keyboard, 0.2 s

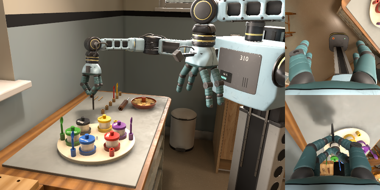R -234 385 1140, -4 98 -20, 98 0 -21, 0, tips 19 -6 131, 19 9 131, -19 4 130, -19 -6 131. L 161 227 671, 0 100 0, -46 0 89, 112, tips 19 66 131, 19 -66 131, -19 -66 131, -19 66 131. Base. Camera 561, 1 33 94, 100 -2 0

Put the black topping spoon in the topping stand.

R> a9 f1 s39
